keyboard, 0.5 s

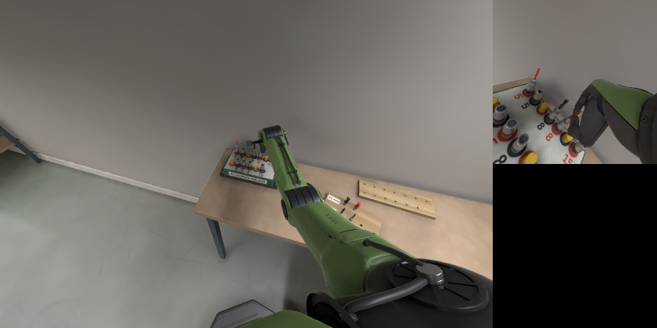R 73 628 649, 1 99 11, -5 -11 99, 0, tips 18 36 106, 19 54 107, 6 44 65, -10 42 58. Base. Head -17 49. Camera 755, 0 75 66, 100 0 0

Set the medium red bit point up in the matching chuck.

> a1 f6 s1
